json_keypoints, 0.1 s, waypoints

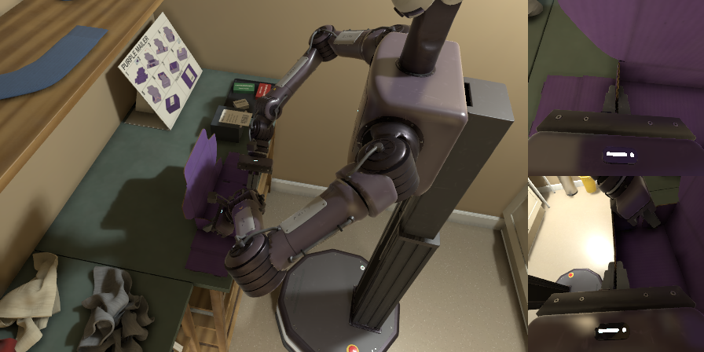R 401 10 855, -7 77 -63, 100 7 -3, 3. L 495 152 826, 64 5 -77, 8 -100 0, 2. Base. Camera 185 756 1823, 15 -64 -75, -96 -27 4
{"right": {"points": [409.2, -83.1, 930.5, 389.2, 8.8, 855.0, 411.9, 10.3, 854.2]}, "left": {"points": [418.5, 146.2, 917.8, 496.4, 141.0, 826.0, 494.6, 163.2, 825.9]}, "base": [0.0, 0.0, 0.000]}

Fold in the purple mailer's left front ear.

{"right": {"points": [408.5, -83.0, 931.7, 390.4, 8.3, 855.1, 410.4, 9.6, 854.7]}, "left": {"points": [411.7, 146.5, 905.5, 494.6, 142.8, 818.2, 493.1, 162.7, 818.2]}, "base": [0.2, 0.5, 0.001]}
